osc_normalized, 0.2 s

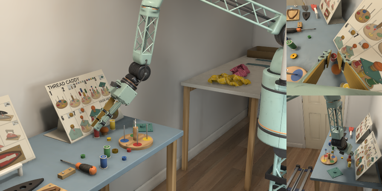R 746 586 67, 29 64 -71, 91 -42 0, 27. Base. Camera -423 1753 713, 58 -76 -29, -80 -60 -1

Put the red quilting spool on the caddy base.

[-0.032, 0.000, 0.178, 0.003, -0.003, 0.065, 0.74, 0.000, 0.000, 0.000]
